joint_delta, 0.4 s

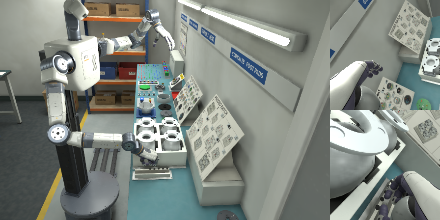R joints 21 37 -38 83 46 -42 -6, 569 -225 56, 5 3 -100, 87 49 5, 4, tips 18 33 107, 18 61 108, 6 44 74, -10 40 66, -21 39 59. L joints 80 72 -38 111 92 -95 15, 470 343 572, 0 0 -100, -93 38 0, 96, tips 15 21 118, 21 -114 119, 4 -115 121, -13 -115 117, -28 -113 96. Torso joints 862. Base. Camera 858 -1173 929, -20 86 -47, 97 24 4

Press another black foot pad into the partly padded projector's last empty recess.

R498497499494497507498499t500500500i500500500m500500500r500500500l500500499 Lt500500500i500499499m500499499r500501500l500500500 B500500500
